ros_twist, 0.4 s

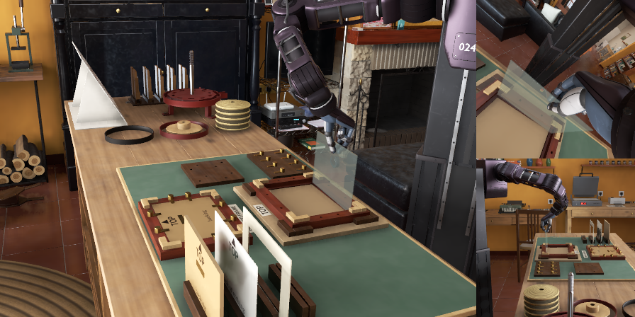R 255 -274 163, 0 -1 -100, -76 65 0, 0, tips 12 34 104, 19 45 105, 4 44 105, -9 36 47, -18 35 43. Base. Camera 1389 79 568, -82 -45 -35, -49 87 2

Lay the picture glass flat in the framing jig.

twist: {linear: {x: 0.046, y: -0.029, z: -0.009}, angular: {x: 0.02, y: 0.00, z: -0.48}}
gripper: {position: 0.003}
thumb: {thumb_x: -0.001, thumb_y: -0.014, thumb_z: 0.002}
index: {index_x: 0.001, index_y: 0.012, index_z: 0.002}
middle: {middle_x: 0.000, middle_y: 0.014, middle_z: 0.003}
ring: {ring_x: 0.000, ring_y: 0.000, ring_z: 0.000}
little: {little_x: 0.000, little_y: 0.000, little_z: 0.000}
cmd_vel: {linear: {x: 0.000, y: 0.000}, angular: {z: 0.000}}
